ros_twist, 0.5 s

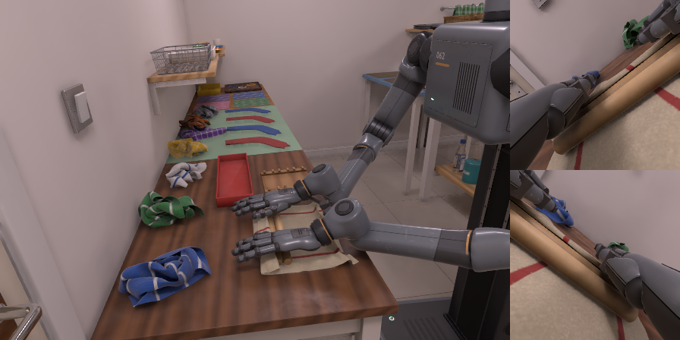R 602 -40 775, 44 2 -90, 90 3 44, 28, tips 57 103 74, 33 143 96, 6 153 101, -22 144 97. L 598 141 779, 45 1 -90, -89 -3 -45, 28, tips 58 -103 74, 33 -143 97, 6 -153 101, -22 -144 97. Base. Camera 632 783 1325, -1 -91 -41, -100 5 -8

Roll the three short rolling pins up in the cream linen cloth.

right_twist: {linear: {x: -0.002, y: -0.001, z: -0.015}, angular: {x: 0.00, y: 0.00, z: 0.00}}
right_gripper: {position: 0.028}
right_thumb: {thumb_x: 0.000, thumb_y: 0.000, thumb_z: 0.000}
right_index: {index_x: 0.000, index_y: 0.000, index_z: 0.000}
right_middle: {middle_x: 0.000, middle_y: 0.000, middle_z: 0.000}
right_ring: {ring_x: 0.000, ring_y: 0.000, ring_z: 0.000}
left_twist: {linear: {x: 0.001, y: 0.000, z: -0.013}, angular: {x: 0.00, y: 0.00, z: 0.00}}
left_gripper: {position: 0.028}
left_thumb: {thumb_x: 0.000, thumb_y: 0.000, thumb_z: 0.000}
left_index: {index_x: 0.000, index_y: 0.000, index_z: 0.000}
left_middle: {middle_x: 0.000, middle_y: 0.000, middle_z: 0.000}
left_ring: {ring_x: 0.000, ring_y: 0.000, ring_z: 0.000}
cmd_vel: {linear: {x: 0.000, y: 0.000}, angular: {z: 0.000}}
